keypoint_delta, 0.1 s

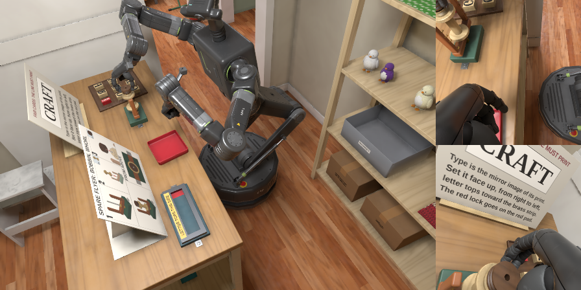R -482 861 1121, 1 100 -1, -100 1 1, 37, tips 14 20 125, 24 72 126, 6 71 125, -10 41 57, -22 41 52. L -217 904 971, 46 89 0, 74 -38 -56, 52, tips 15 -1 125, 15 -92 126, 6 -44 74, -10 -41 66, -21 -39 59. Base. Camera 1852, -6 75 66, 100 8 0

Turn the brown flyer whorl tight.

R501500498480500482521499522t502508499i500494499m500497499r499501500l500500501 L500500500503498497496501503i500500500m500500500l500500500 B500500500
